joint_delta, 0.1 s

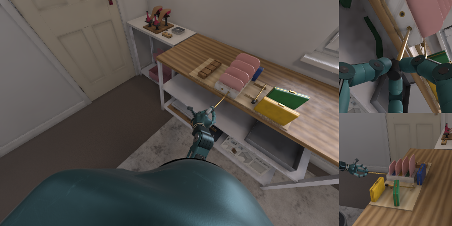R joints 1 -5 128 26 -67 49, 551 7 796, 95 -22 -20, -9 -86 50, 13, tips 0 -15 151, 12 7 151, -14 8 151. Torso joints 467. Base. Camera 93 33 1355, 50 26 -83, 45 -89 0

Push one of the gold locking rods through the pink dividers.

R514532460514507481507t499525484i468482474m532480473 B500500500
